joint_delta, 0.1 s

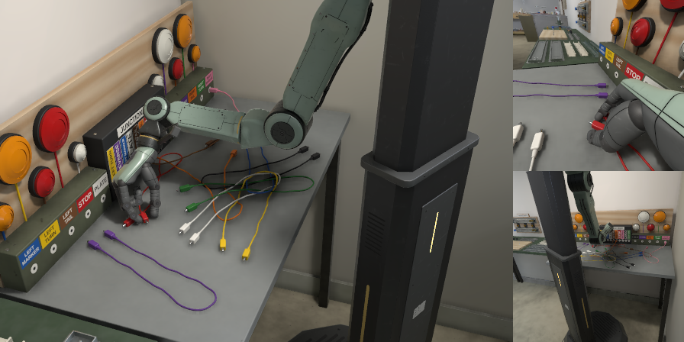R joints -29 14 79 46 -89 -41, 386 372 18, -49 7 -87, 15 99 0, 10, tips 21 36 148, 21 77 150, 8 52 89, -13 49 80. Torso joints 761. Base. Camera -669 940 880, 63 -56 -54, -67 -74 -1

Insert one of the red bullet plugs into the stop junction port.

R503504494500499497493t498506499i501494498m500500498r500500497 B500500500
